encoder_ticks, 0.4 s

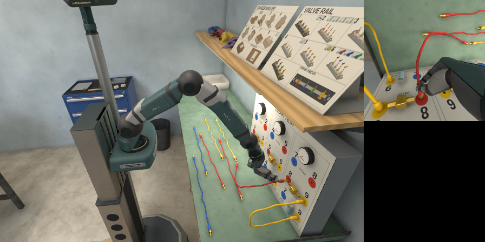R joints 12 48 95 7 -141, 691 -167 187, 71 -54 -46, -13 54 -83, 0, tips 16 35 125, 16 53 126, 7 45 62. Torso joints 780. Base. Camera 264 -769 909, 3 86 -52, 100 -7 -6
2184,2599,3127,2127,442,0,16,35,125,16,53,126,7,45,62,780,0,0,2048

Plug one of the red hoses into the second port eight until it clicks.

2178,2613,3089,2151,442,0,18,59,116,21,30,116,7,45,62,780,0,0,2048
